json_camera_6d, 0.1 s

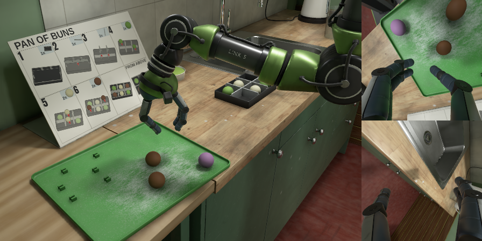R 608 -274 1288, -16 36 92, -21 -92 32, 126, tips 0 -75 146, 12 74 147, -12 74 147. L -34 13 881, 16 83 53, -96 26 -13, 32, tips 0 25 145, 12 -24 146, -12 -24 147. Base. Camera 540, -1 -87 -50
{"right": {"position": [0.608, -0.274, 1.288], "rotation": [-0.964, 0.138, -0.225, -0.207, -0.925, 0.320], "gripper": 0.126, "thumb": [0.000, -0.075, 0.146], "index": [0.012, 0.074, 0.147], "middle": [-0.012, 0.074, 0.147]}, "left": {"position": [-0.034, 0.013, 0.881], "rotation": [0.241, 0.486, -0.840, -0.958, 0.259, -0.125], "gripper": 0.032, "thumb": [0.000, 0.025, 0.145], "index": [0.012, -0.024, 0.146], "middle": [-0.012, -0.024, 0.147]}, "base": [0.000, 0.000, 0.000]}

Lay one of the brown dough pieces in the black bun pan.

{"right": {"position": [0.608, -0.274, 1.288], "rotation": [-0.965, 0.138, -0.224, -0.207, -0.924, 0.320], "gripper": 0.126, "thumb": [0.000, -0.075, 0.146], "index": [0.012, 0.074, 0.147], "middle": [-0.012, 0.074, 0.147]}, "left": {"position": [-0.066, 0.042, 0.852], "rotation": [0.256, 0.476, -0.841, -0.954, 0.265, -0.140], "gripper": 0.033, "thumb": [0.000, 0.025, 0.146], "index": [0.012, -0.024, 0.146], "middle": [-0.012, -0.025, 0.147]}, "base": [0.000, 0.000, 0.000]}
